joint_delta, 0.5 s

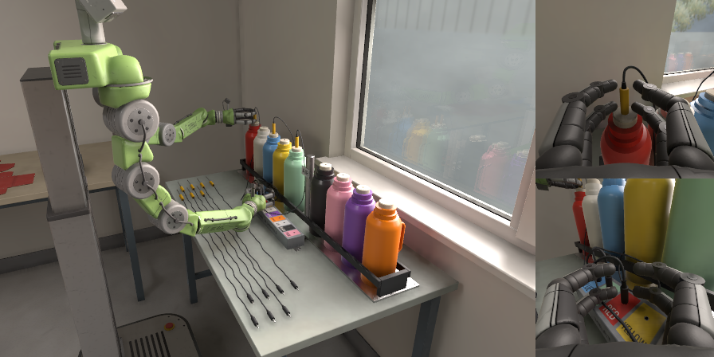R joints -18 -4 21 56 127 -37 -23, 593 93 85, 70 72 -2, 72 -70 0, 21, tips 18 -19 131, 18 18 131, -18 18 131, -18 -18 130. L joints 41 16 46 34 104 -67 23, 714 475 313, 96 -27 -1, -27 -96 -5, 21, tips 19 19 147, 18 -18 147, -18 -19 147, -18 18 146. Torso joints 685. Base. Camera -20 -1279 791, 39 83 -39, 91 -42 -1

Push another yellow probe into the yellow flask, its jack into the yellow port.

R619333661576228376777499t500500500m500499500r500500500 L567343608599513393599501t500501500i500500500m500500500r500500500 B500500500
